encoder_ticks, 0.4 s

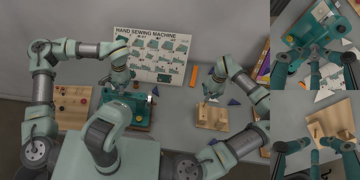R joints 94 61 -93 99 -124 109 -31, 486 -374 157, 0 0 -100, -82 -57 -1, 22, tips 0 -19 146, 17 10 146, -16 9 146. L joints 100 22 -86 111 -117 114 129, 422 45 232, 0 0 -100, 22 98 0, 19, tips 0 16 146, 15 -10 146, -16 -10 146. Torso joints 408. Base. Camera -129 -91 1047, 56 7 -83, 14 -99 1
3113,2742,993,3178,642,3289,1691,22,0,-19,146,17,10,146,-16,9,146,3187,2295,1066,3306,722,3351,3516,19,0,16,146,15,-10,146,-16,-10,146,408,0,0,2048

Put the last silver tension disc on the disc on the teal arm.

3113,2743,993,3178,642,3289,1691,22,0,-19,146,16,10,146,-15,9,146,3179,2295,1063,3310,715,3345,3522,4,-1,5,141,-1,-3,139,2,0,137,408,0,0,2048
